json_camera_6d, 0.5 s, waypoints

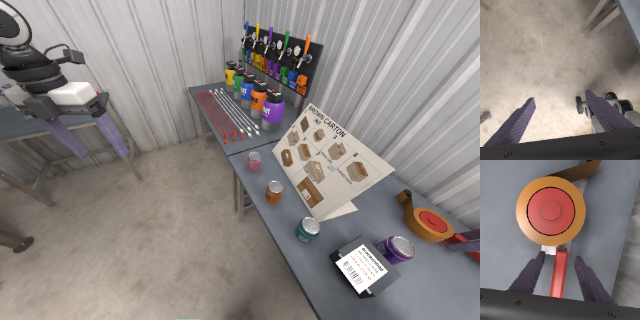R 740 279 543, -9 58 81, 87 -35 35, 60. L -360 -23 418, 0 70 72, 100 0 1, 100. Base. Head 0 46. Camera 1366, 0 -70 -72
{"right": {"position": [0.740, 0.279, 0.543], "rotation": [-0.489, -0.733, 0.472, 0.868, -0.355, 0.348], "gripper": 0.060}, "left": {"position": [-0.360, -0.023, 0.418], "rotation": [-0.007, -0.716, 0.698, 1.000, -0.004, 0.006], "gripper": 0.100}, "base": [0.000, 0.000, 0.000], "head": [-0.001, 0.798]}

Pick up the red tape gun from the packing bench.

{"right": {"position": [0.740, 0.279, 0.542], "rotation": [-0.494, -0.731, 0.470, 0.865, -0.358, 0.351], "gripper": 0.020}, "left": {"position": [-0.360, -0.023, 0.418], "rotation": [-0.007, -0.716, 0.698, 1.000, -0.004, 0.006], "gripper": 0.100}, "base": [0.000, 0.000, 0.000], "head": [0.000, 0.798]}
